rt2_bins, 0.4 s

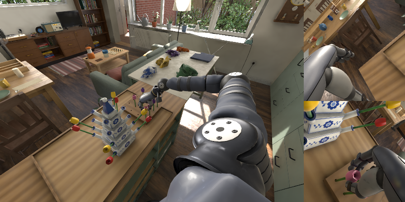R 498 -405 146, 0 1 -100, 80 59 0, 20, tips 15 28 124, 24 63 125, 6 64 125, -10 41 62, -21 40 56. L 534 295 454, 0 0 -100, -100 0 0, 96, tips 15 12 123, 21 -106 124, 4 -106 125, -13 -107 122, -28 -104 102. Base. Head -46 43. Camera 108 -60 703, 51 -52 -68, -72 -70 0

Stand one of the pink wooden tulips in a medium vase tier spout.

0 126 131 178 122 127 138 241 128 124 130 128 130 128 128 129 129 128 128 126 127 128 126 128 128 128 128 128 128 0 128 128 128 128 128 128 128 128 128 128 128 128 128 128 128 128 128 128 128 128
